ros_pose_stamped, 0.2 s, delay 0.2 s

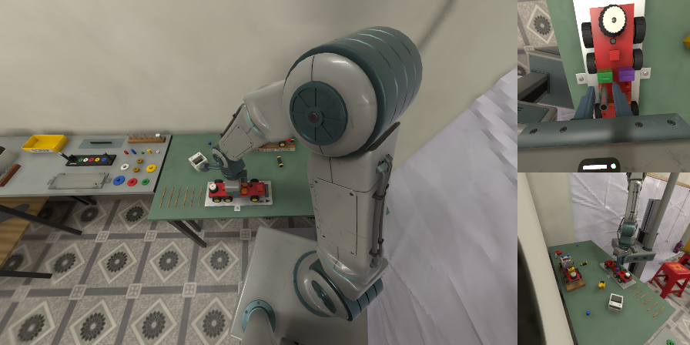R 268 348 74, 0 0 -100, 95 31 0, 27. Base. Camera -9 187 675, 52 14 -84, 28 -96 1
pose: {position: {x: 0.2679, y: 0.3478, z: 0.0735}, orientation: {x: 0.588, y: 0.809, z: 0.000, w: 0.001}}
gripper: {position: 0.0266}
base: {forward: 0.0000, left: 0.0000, turn_left: 0.000}

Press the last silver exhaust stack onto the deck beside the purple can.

pose: {position: {x: 0.2720, y: 0.3459, z: 0.1286}, orientation: {x: 0.596, y: 0.803, z: 0.000, w: 0.002}}
